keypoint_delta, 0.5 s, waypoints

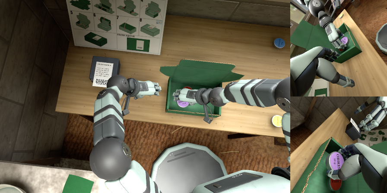R 176 966 201, 0 100 -1, -94 0 33, 48, tips 13 10 104, 18 71 105, 3 70 105, -11 65 102. L 16 887 209, 0 100 0, -98 0 -22, 76, tips 12 5 104, 18 -84 106, 3 -84 105, -11 -84 102. Base. Camera 1040, 1 97 22, 100 -1 0

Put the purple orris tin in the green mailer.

R501558500485501505513500495t501522496i499486499m501492499r500499500 L500500500504500501496500499t500500500i500500500m500501500r500500500 B500500500
